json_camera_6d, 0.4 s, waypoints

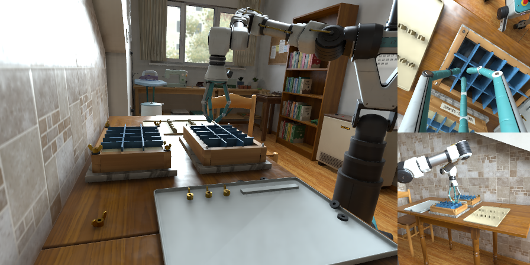R 54 -52 892, -6 95 31, 26 32 -91, 18, tips 0 -15 200, 13 8 200, -13 8 200. Base. Camera 288, 5 -96 -26
{"arm": {"position": [0.054, -0.052, 0.892], "rotation": [0.963, -0.028, 0.269, 0.264, 0.317, -0.911], "gripper": 0.018, "thumb": [0.000, -0.015, 0.200], "index": [0.013, 0.008, 0.200], "middle": [-0.013, 0.008, 0.200]}, "base": [0.000, 0.000, 0.000]}

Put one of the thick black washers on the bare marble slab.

{"arm": {"position": [0.122, -0.016, 0.754], "rotation": [0.963, -0.032, 0.269, 0.266, 0.292, -0.919], "gripper": 0.022, "thumb": [0.000, -0.017, 0.200], "index": [0.015, 0.009, 0.200], "middle": [-0.015, 0.009, 0.200]}, "base": [0.000, 0.000, 0.000]}
